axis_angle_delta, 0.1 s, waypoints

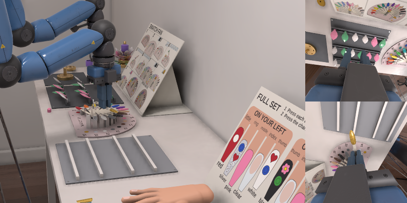R 417 -90 104, 0 -1 -100, -93 -37 0, 7. L 472 375 134, 1 0 -100, 0 -100 0, 31. Base. Camera 148 -1572 594, 26 92 -31, 96 -27 1

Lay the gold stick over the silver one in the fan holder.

right position: -2.8 7.5 -0.6; rotation: 0.00 0.00 -1.00 37.1; gripper: 0.0
left position: 0.1 0.0 0.0
base: 0.0 0.0 0.0
